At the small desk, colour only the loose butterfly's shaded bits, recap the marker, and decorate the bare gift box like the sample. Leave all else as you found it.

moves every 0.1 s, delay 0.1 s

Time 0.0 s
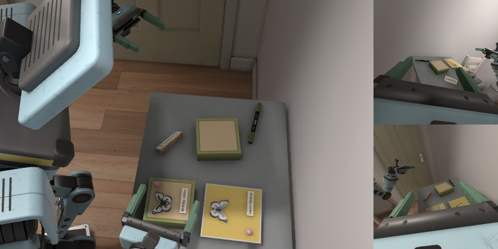C554 R494703352533506594594498467110e429757279 L478705475582507443443495418110e381759510

hold
B500501496
B500503485
B501507471
B502510457
B502513445
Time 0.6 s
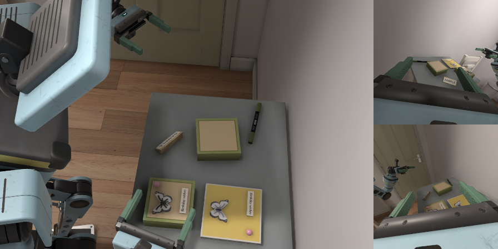C554 R492703347538506592592498462110e424757278 L482705471578507438438495421110e386759511

B502515435
B503516430
B503517427
B503517427
B503516430
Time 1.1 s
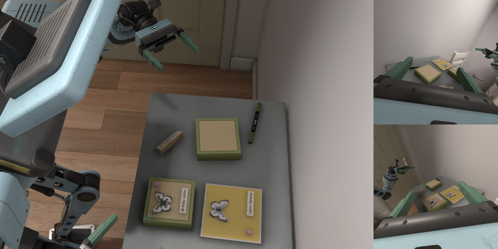C554 R477703329560506579580498440110e396757279 L500705451560507420421495440110e415759514

B503514438
B502512446
B501510458
B501507472
B501503486
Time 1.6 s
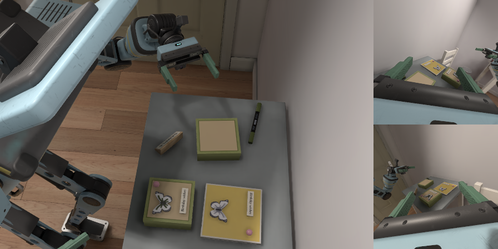C554 R463703317575506565566498425110e371757286 L510705433543507410410495457110e442759511

hold
hold
hold
hold
hold
